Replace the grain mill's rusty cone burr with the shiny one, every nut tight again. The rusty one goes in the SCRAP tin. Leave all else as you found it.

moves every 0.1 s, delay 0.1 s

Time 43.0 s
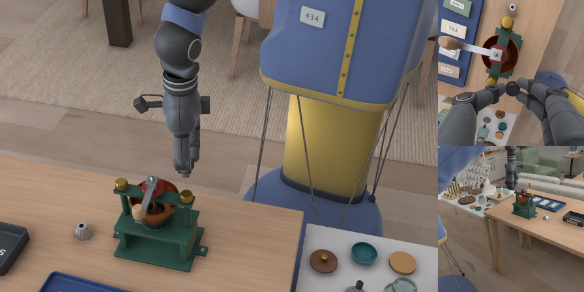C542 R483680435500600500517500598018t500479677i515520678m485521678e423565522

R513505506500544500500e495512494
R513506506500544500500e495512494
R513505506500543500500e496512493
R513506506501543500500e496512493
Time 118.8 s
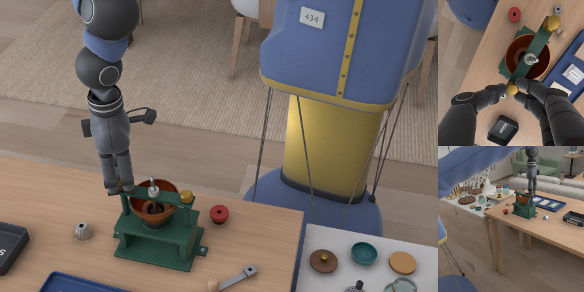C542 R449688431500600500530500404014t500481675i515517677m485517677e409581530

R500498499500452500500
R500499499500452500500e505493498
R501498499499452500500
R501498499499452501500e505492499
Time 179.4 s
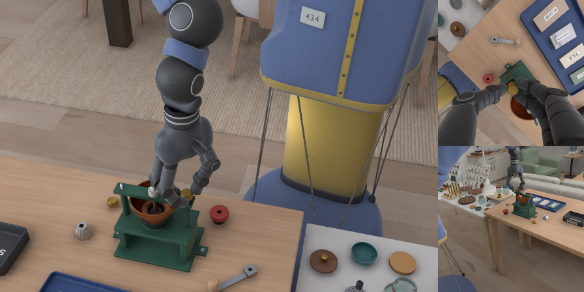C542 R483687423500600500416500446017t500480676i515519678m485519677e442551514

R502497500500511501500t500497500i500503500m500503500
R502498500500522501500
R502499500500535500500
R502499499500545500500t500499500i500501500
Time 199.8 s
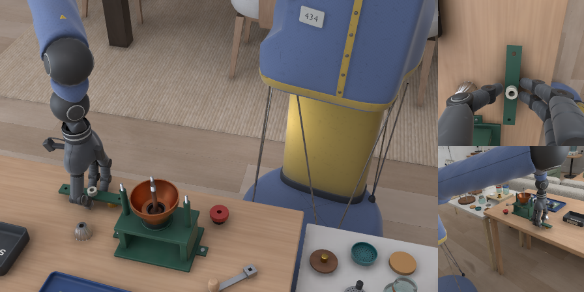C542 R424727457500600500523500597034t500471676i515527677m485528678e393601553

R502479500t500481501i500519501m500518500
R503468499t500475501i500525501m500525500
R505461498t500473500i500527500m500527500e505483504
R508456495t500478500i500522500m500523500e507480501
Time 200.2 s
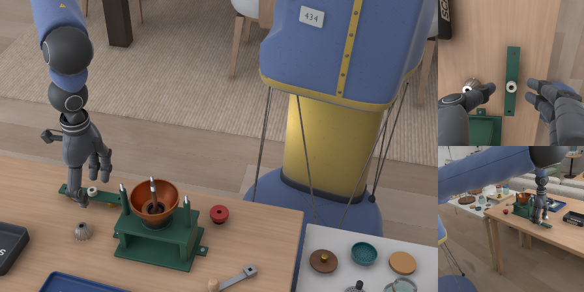C542 R424717457500600500523500597075t500450677i515548679m485548678e394595555

R511456492e508480497
R512457492e508481495
R512457492e509481495
R512457492e510480495
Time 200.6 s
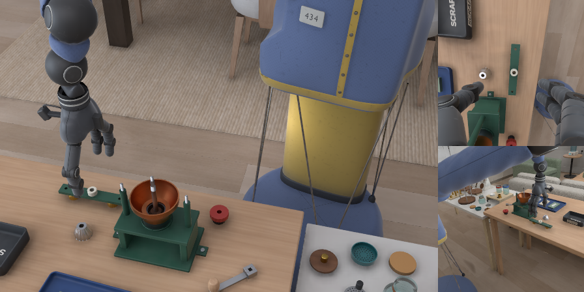C542 R429698454500600500523500597110t500433677i515565679m485566678e398586554

R513459492e513474495
R513465492e516470494
R514472491e515476492
R520477486e513483486
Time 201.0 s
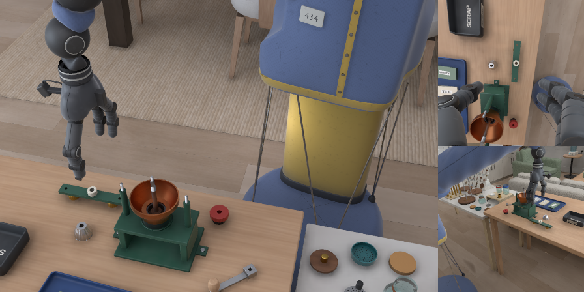C542 R434682450500600500523500597111t500432677i515566679m485566678e404574552

R526479482e514487479
R531481478e515488475
R534483477e516489473
R535487476e517491471
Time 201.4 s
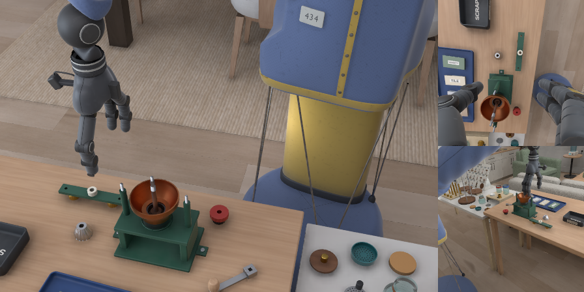C542 R445674441500600500523500597111t500432677i515566679m485566678e412567542

R537492475e517494469
R535497476e516498469
R532501477e514500471
R525508483
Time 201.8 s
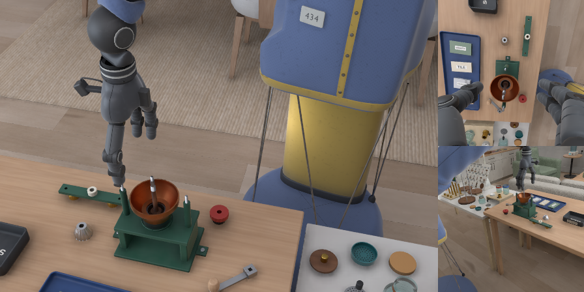C542 R460672431500600500523500597111t500432677i515566679m485566678e420565528

R517515490
R509525495
R504532499
R501535501e492520491
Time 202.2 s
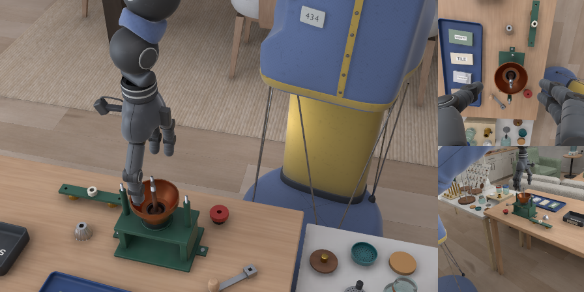C542 R466681426500600500523500597111t500432677i515566679m485566678e420570521

R501532500499501500500e493518492
R502525500e494515494
R502518501
R501508501
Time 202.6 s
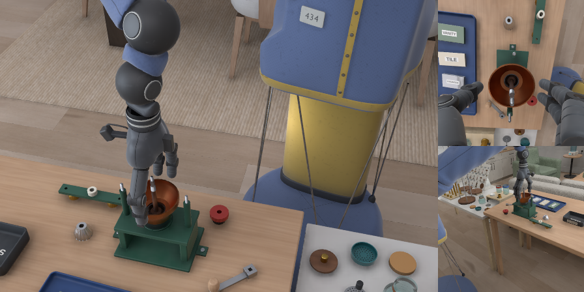C542 R466694426500600500524500597111t500432677i515566679m485566678e418576518

hold
hold
Rt500506500i500497500m500497500
R501499501t500512500i500489500m500489500
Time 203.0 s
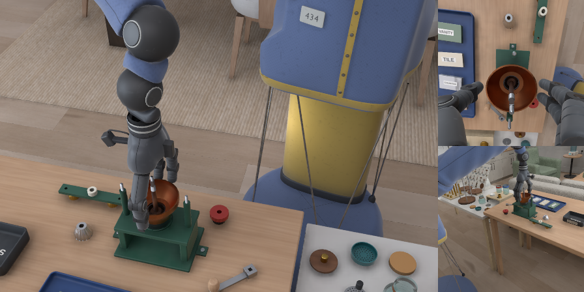C542 R466695426500600500524500597111t500432677i515565679m485566678e417576519

hold
Rt500500499i500501500m500499500
Rt500502500i500501500m500501500
Rt500509500i500496500m500496500
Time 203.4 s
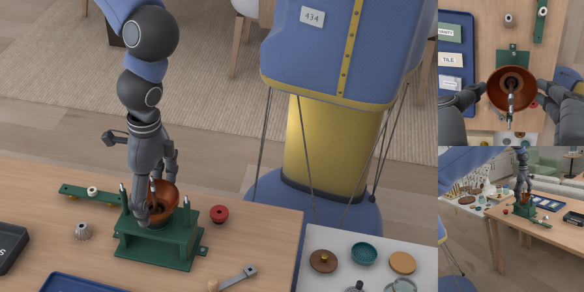C542 R466695426500600500524500597097t500440677i515560679m485559678e417576519

Rt500514500i500489500m500490500
Rt500514499i500489500m500489500
Rt500514499i500489500m500488500
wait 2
R501487500
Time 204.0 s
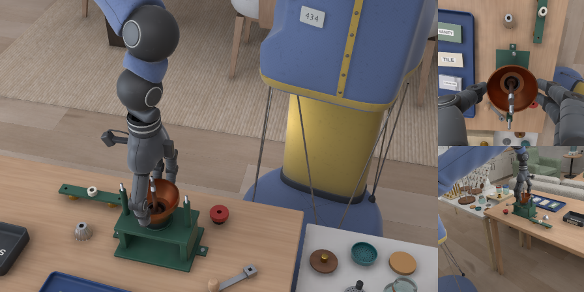C542 R466695426500600500524500597092t500443677i515558679m485558678e417576519

R501475500
R502463501
R502456501e508480509
R502453500e510478509
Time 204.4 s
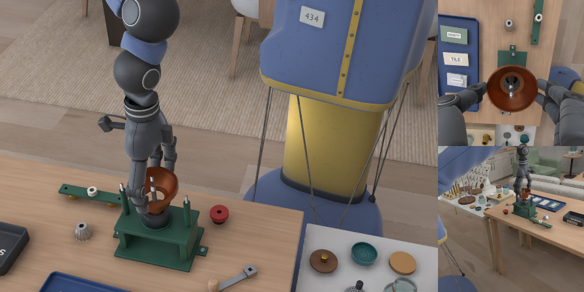C542 R466684426500600499524501597092t500443677i515558679m485558678e418572521

R501455500e511479508
R496464502501499500500e511477510
R489473505501498500500e511476514
R478483509500495500500e502485518
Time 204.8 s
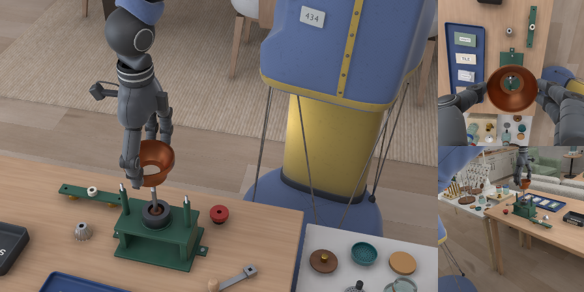C542 R463666427500600500523500597092t500443677i515558679m485558678e424559528

R468492514500493501500e491497521
R459501517500491501500e484505523
R455507519500490500500e482509524
R455513519500489500500e482512523
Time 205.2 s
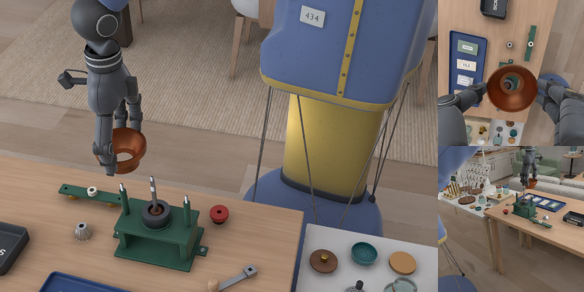C542 R446667434501600500510500600092t500443677i515558679m485558678e418559539

R457518518500490501500e478520519
R458522517500490501500
R459525517500490501500
R461527517500490501500
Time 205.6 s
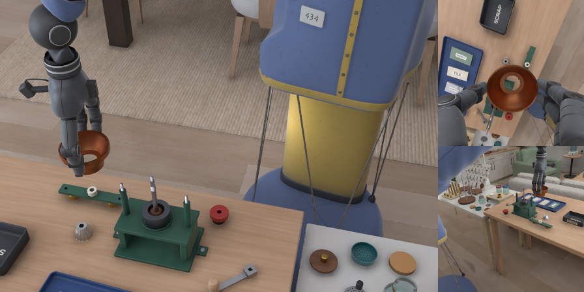C542 R427677441501600500494500600092t500443677i515558679m485558678e409567547

R461527517500490501500
R461528517500490501500e486518514
R461529517500490501500e484523514
R462528516500490501500e482528514
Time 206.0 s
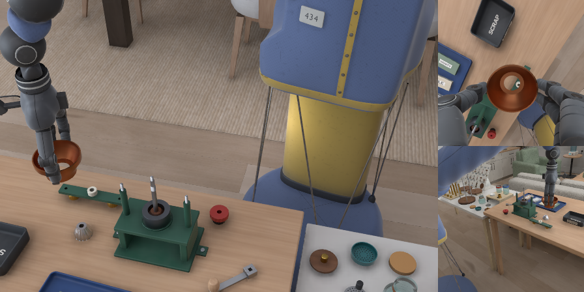C542 R409690448500600500479500598092t500443677i515558679m485558678e403576554

R462528515500489500500e479536514
R461529516500489500500
R462529516500490501500
R467526514499491501500e487528512
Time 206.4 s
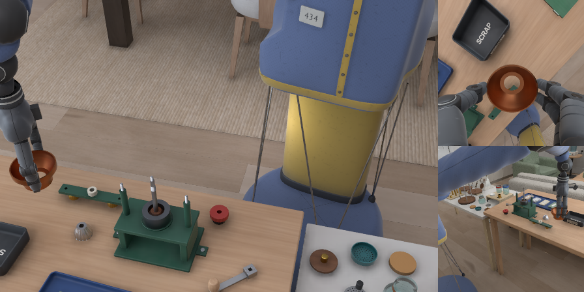C542 R394702454501600500465500594092t500443677i515558679m485558678e397586559

R473523512499493501500e487530510
R482525509500496501500
R492525504500498501500
R499519501
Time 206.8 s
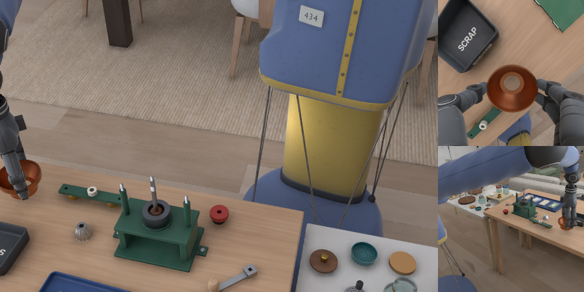C542 R383716459501600500456500590092t500443677i515558679m485558678e392598563

R502511500e496515499
R502507500e495517500
R501506500e496514500
R501503500e498508498
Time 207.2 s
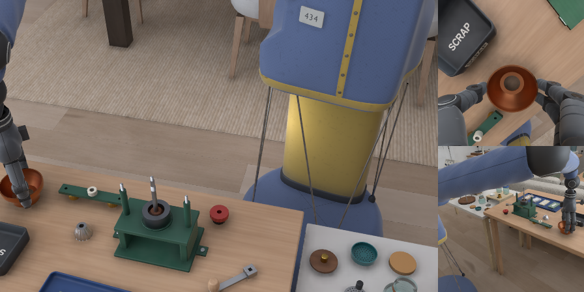C542 R383721459500600500456500590092t500443677i515558679m485558678e390603563

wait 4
R501498500
hold
hold
R501498501
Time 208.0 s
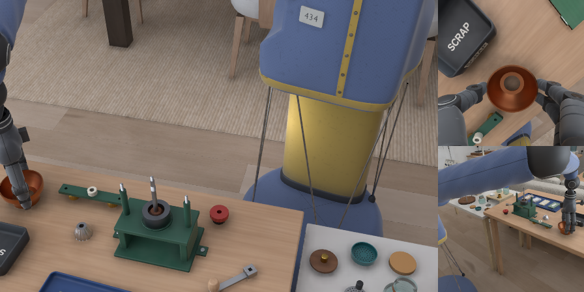C542 R383721459500600500456500590092t500443677i515558679m485558678e390603562

R501499501t500508500i500493500m500493500
Rt500501500i500499500m500499500
R501499501500499500500t500499500i500501500m500501500
Rt500498500i500503500m500503500
Rt500497500i500504500m500504500
R502499500t500493500i500507500m500507500
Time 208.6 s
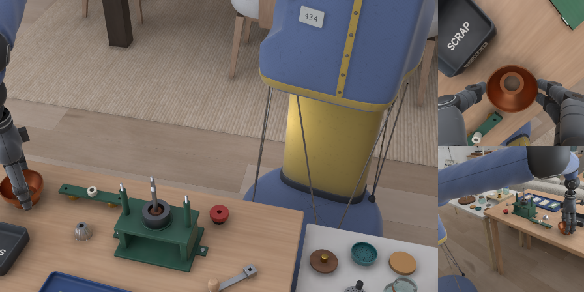C542 R383721459500600500455500589096t500441677i515560679m485560678e390603563

Rt500491500
Rt500493500
R501498501t500497500
R501497501
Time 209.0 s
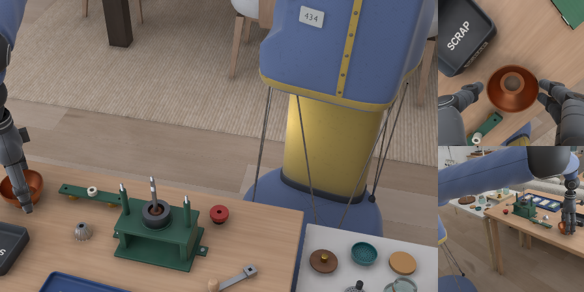C542 R383721459500600500455500589111t500432677i515566679m485566678e390604563

R501490501
R501481500
R504474499500501500500
R507471498500502500500t500504500i500499500m500498500
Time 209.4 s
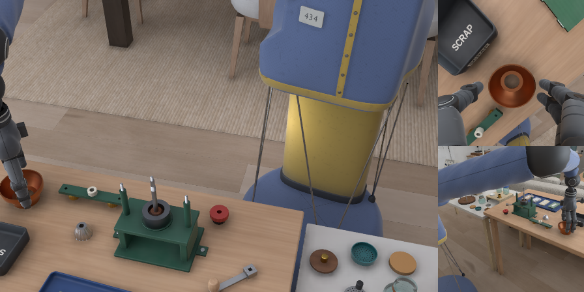C542 R383716459500600500455500590111t500433677i515566679m485566678e390602563

R516472495500504500500t500512500i500491500m500490500
R526475490500506500500t500513500i500489500m500489500e505488491
R535475487500508500500t500509500i500489500m500489500e507486486
R540472485501510500500t500504500i500489500m500489500
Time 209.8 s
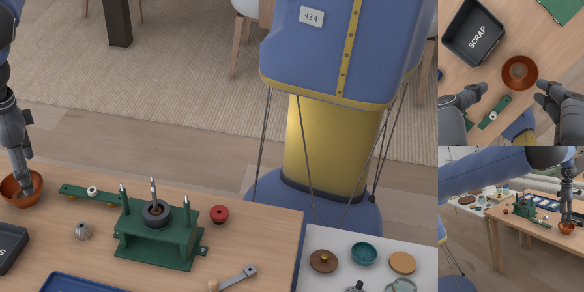C542 R393704455500600499464501593089t500445677i515556679m485556678e393596561

R542470484501511500500t500502500i500489500m500489500
R542471484500510500500t500504500i500496500m500495500e511481481
R542471485500510500500t500506500i500495500m500495500e515473481
R543470485500510499500t500504500i500497500e516474481
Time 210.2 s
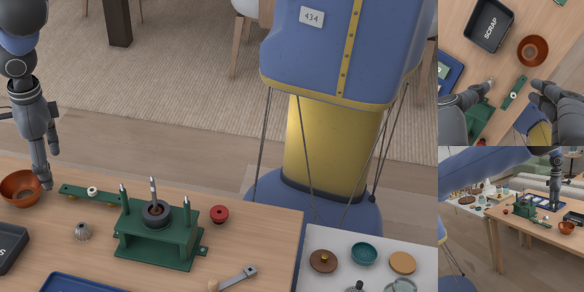C542 R411692448499600500479500598077t500448677i515548679m485547678e398586554

R542471484500510499500t500504500e514480480
R542472484500511499500t500501499i500499499e519474480
R542473484500511499500t500508499i500494499m500494499e521472479
R543473484500510500500t500501500i500499500m500499500e519479479
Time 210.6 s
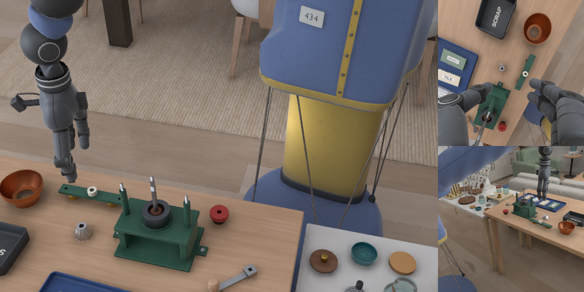C542 R427682441500600500493500600071t500452677i515545678m485545678e404577548

R545476483500510500500t500502500e517485477
R546481483500511499500e523479476
R547487482500511499500i500501500m500502500e524479475
R548492482500510500500e520489473
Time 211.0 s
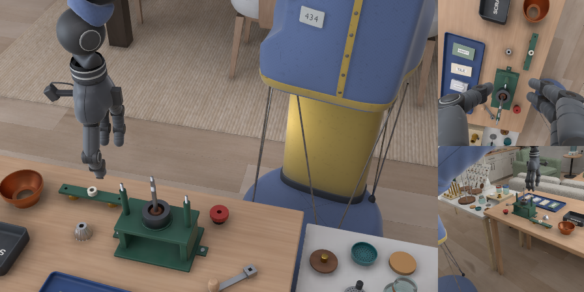C542 R446673434500600500510500600067t500454676i515544678m485543678e414567538

R544498483500509500500e515498473
R537503486500508499500e510503477
R526510491500506499500
R515518496
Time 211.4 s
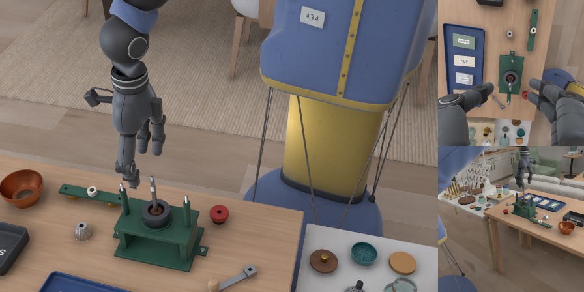C542 R464674427499600500524500597067t500455676i515544678m485545678e422564525

R508528498
R504534499
R502538501
R501537501499500500500
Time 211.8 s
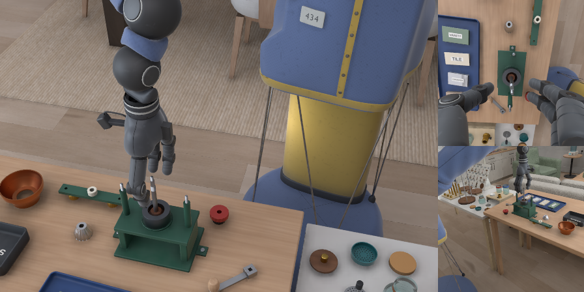C542 R466689426500600501524499597067t500455676i515544678m485545678e420571520

R501536500
R501533501
R501527501
R501519501
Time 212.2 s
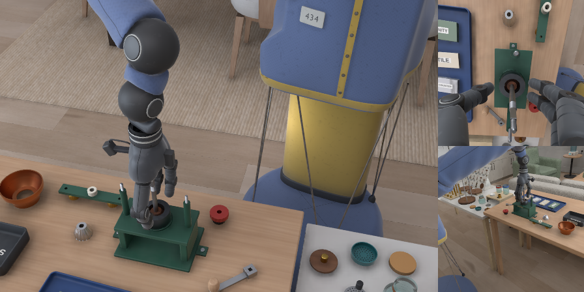C542 R466702426500600500524500597067t500455676i515544678m485545678e417578517

R501510501
hold
hold
Rt500502500i500497500m500497500
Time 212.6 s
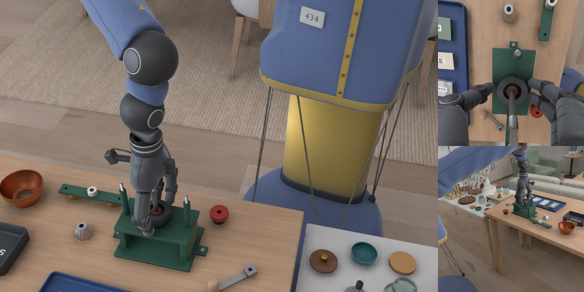C542 R466706426500600500524500597067t500455676i515544678m485545678e416582515

Rt500511500i500489500m500489500
Rt500504500i500497500m500497500
Rt500501500i500498500m500498500
Rt500505500i500499500m500494500
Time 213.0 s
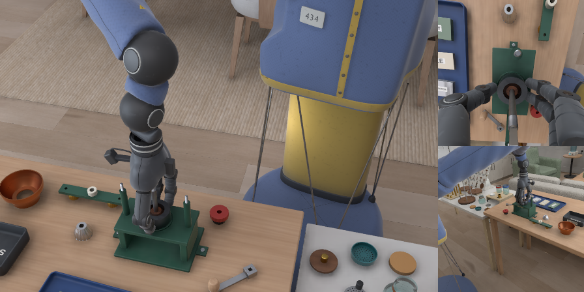C542 R466706426500600500524500597056t500461677i515539678m485539678e416582515

Rt500505500i500499500m500495500
Rm500494500
Rt500504499i500496499m500496499
Rt500512497i500489498m500489498
Rt500520494i500484496m500483495
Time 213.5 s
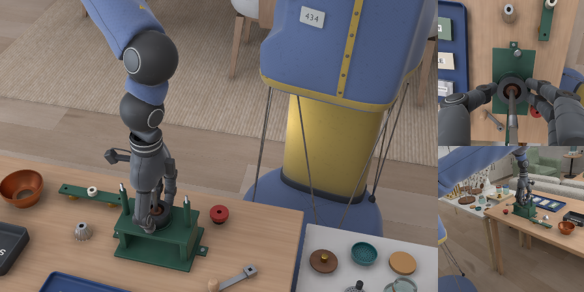C542 R466706426500600500524500597051t500463676i515537678m485537679e416582515

Rt500521493i500484496m500482495
Rt500523493i500484496m500481495
hold
Rt500522494
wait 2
R502489501
R502478501
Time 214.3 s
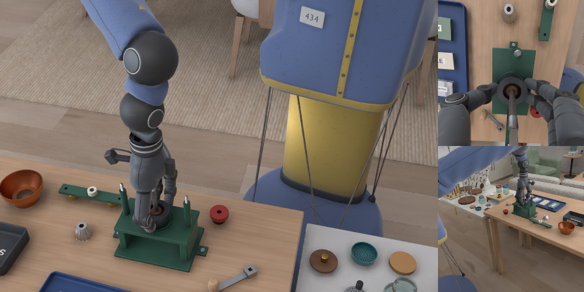C542 R466706426500600500524500597049t500464676i515535678m485536678e416582515

R501466500
R501457500
R501453500e507478510
R502453500e508478509
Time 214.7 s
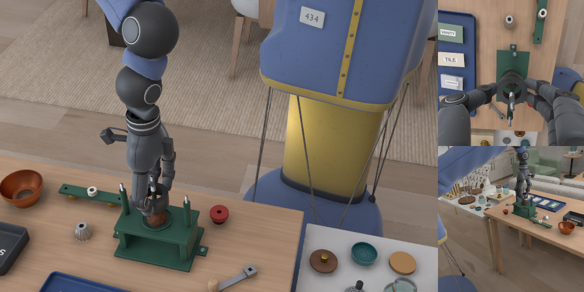C542 R466691426500600499524501597049t500464676i515535678m485536678e417576519

R503456500e509480508
R504459500e509482507
R511469501501502500500e512481503
R520479502500503500500e518477499
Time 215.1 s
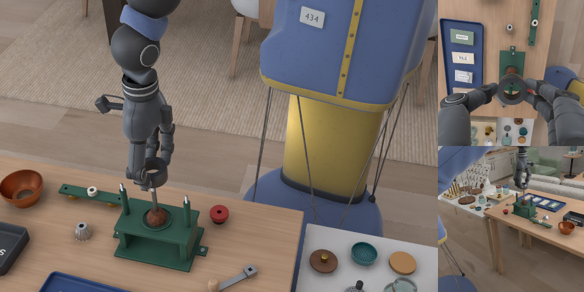C542 R468672426500600500525500597049t500464676i515535678m485536678e422564524

R533492502500504501500e517484493
R544500503500505500500e513495485
R547511503501507500500e510504479
R547520504500507500500e509510476
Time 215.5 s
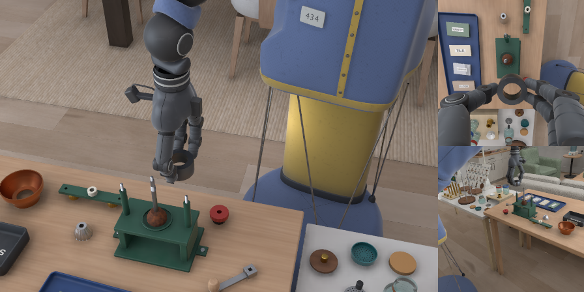C542 R482672427500600500531500595049t500464676i515535678m485536678e428559521

R547526504500507500500e508514473
R546526504500507499500e506520470
R542530503500507499500e503526469
R536537503500507499500e504528470
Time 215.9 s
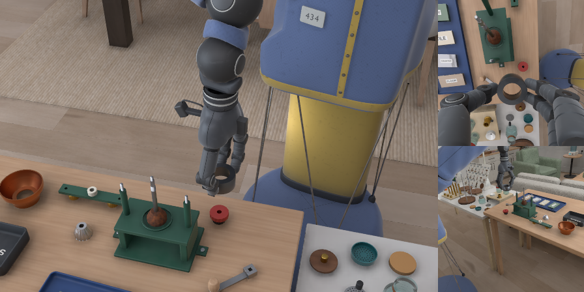C542 R503686428499600500543500590049t500464676i515535678m485536678e433567505

R528543503500507499500e504529472
R521546502500507499500e502530474
R517547502500507500500e501532475
R515547501499507500500e501533477
